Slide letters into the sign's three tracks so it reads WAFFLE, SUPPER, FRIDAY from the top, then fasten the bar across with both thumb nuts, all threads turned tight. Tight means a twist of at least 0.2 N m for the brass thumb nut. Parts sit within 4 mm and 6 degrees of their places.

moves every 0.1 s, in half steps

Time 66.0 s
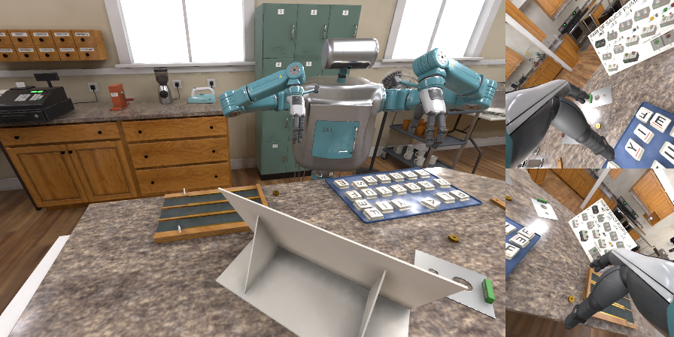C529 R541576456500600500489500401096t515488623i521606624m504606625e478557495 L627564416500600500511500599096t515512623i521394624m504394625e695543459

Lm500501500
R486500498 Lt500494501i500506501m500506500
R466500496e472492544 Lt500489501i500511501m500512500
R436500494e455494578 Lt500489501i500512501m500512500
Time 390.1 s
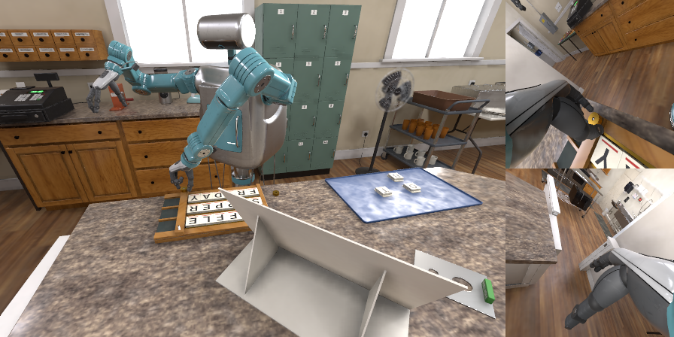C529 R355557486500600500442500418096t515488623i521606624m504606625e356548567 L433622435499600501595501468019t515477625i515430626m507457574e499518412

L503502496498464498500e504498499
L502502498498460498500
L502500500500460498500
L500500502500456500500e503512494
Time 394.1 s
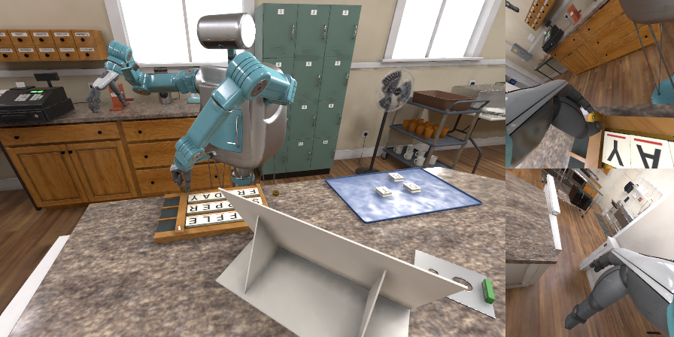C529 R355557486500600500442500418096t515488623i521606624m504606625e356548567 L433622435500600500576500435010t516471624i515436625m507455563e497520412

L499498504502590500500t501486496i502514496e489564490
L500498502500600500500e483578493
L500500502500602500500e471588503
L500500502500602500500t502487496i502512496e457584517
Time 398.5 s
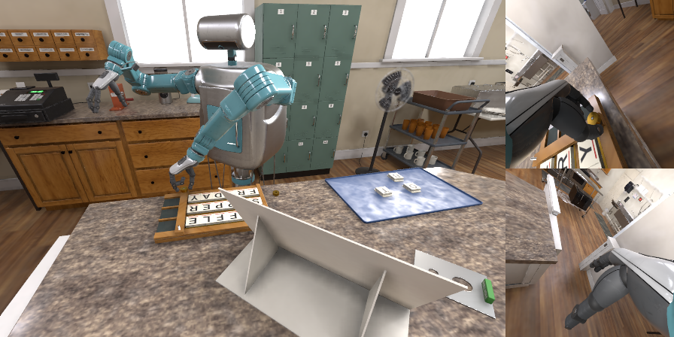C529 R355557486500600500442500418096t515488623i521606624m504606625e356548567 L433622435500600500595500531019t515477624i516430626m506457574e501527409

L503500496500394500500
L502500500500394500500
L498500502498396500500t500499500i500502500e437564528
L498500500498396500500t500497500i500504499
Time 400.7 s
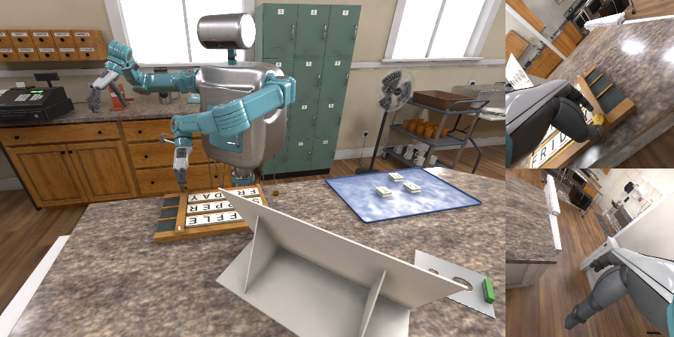C529 R355557486500600500442500418096t515488623i521606624m504606625e356548567 L433617435500600500483500599020t515478624i516429625m506457574e483549418

Lm500500501
hold
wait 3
L498506500t500499500
L498512500
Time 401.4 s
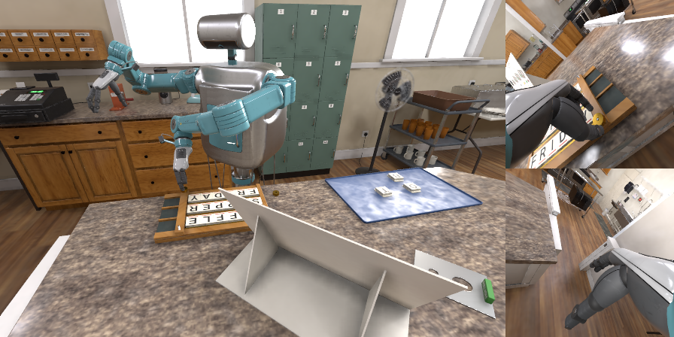C529 R355557486500600500442500418096t515488623i521606624m504606625e356548567 L433618435500600500483500599021t515478625i516428625m506457574e483549418

L500514500
L500514500
L500512500
L500510500t500496500i499503500
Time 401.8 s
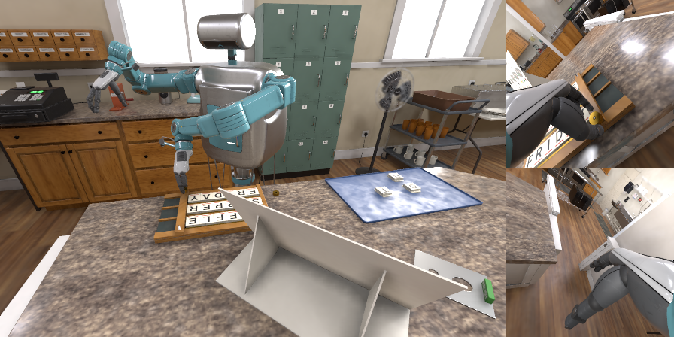C529 R355557486500600500442500418096t515488623i521606624m504606625e356548567 L433621435500600500483500599020t515477625i516428625m506457574e483551418

L500506500t500494500i499505500
L500504500500502500500t500494500i500505500
L500502500500516500500t500495500i500506500
L500502500500534500500t500496499i500504499e514480486
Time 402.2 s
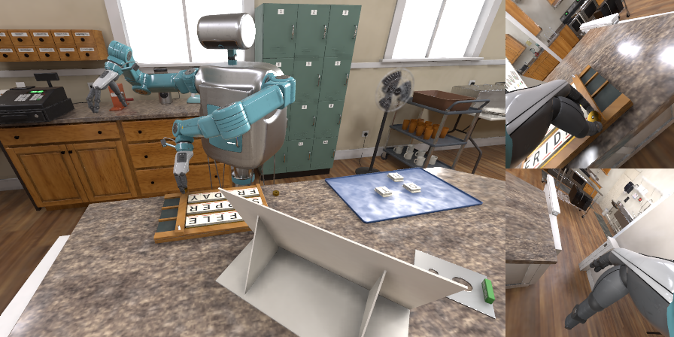C529 R355557486500600500442500418096t515488623i521606624m504606625e356548567 L433622435500600500491500600011t515471625i515434626m506457574e483551418

L500500498500562500500t501488497i502512497m500500498
L500500498500586500500t501482494i503518494m500500497
L500498500500598500500t501483494i503516495m500500497e561454461
L500498500502602500500t501484495i502514496m500500497
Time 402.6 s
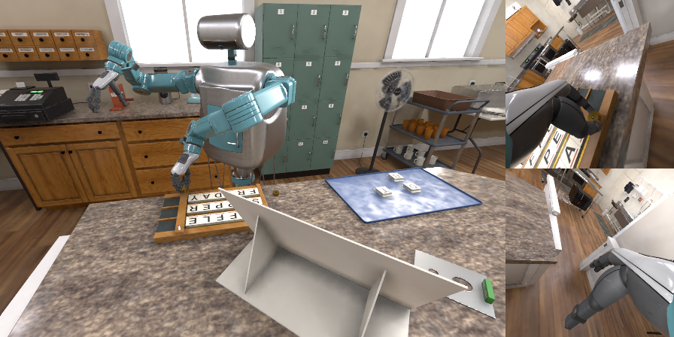C529 R355557486500600500442500418096t515488623i521606624m504606625e356548567 L433622435500600500552500585008t516470624i516436625m506457571e492544412

L500498500502602500500t501485496m500500497e572458469
L500498500500602500500m500500497
L500500500500602500500t501486496i502513496m500500497e555456485
L500500500502600500500t500488497i501512497m500500497e546456489
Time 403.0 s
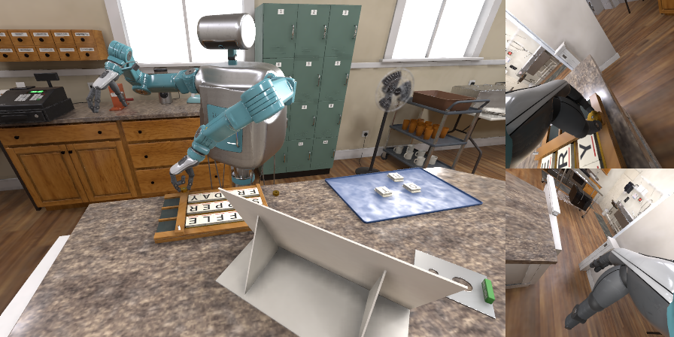C529 R355557486500600500442500418096t515488623i521606624m504606625e356548567 L433622435500600499594500535008t516469624i515436625m507457568e506535406

L500500500502596500500t500490497i501510497m500500497
L498500500502590500500t500491498i501508498m500500497
L498498500502568500500t500493498i501508498
L496498499502540502500i501507498m500499498
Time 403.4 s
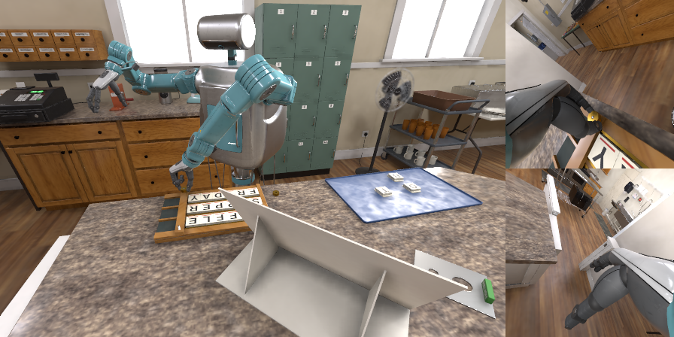C529 R355557487500600500442500418096t515488623i521606624m504606625e356548567 L433622435500600500595500469010t516470625i515436625m507457564e502522410

L496498499502526502500
L498498500500522500500m500499499e478488513
L498498500500522498500t500489497i502508498
L500500500500524498500t500487497i502509498e496506499
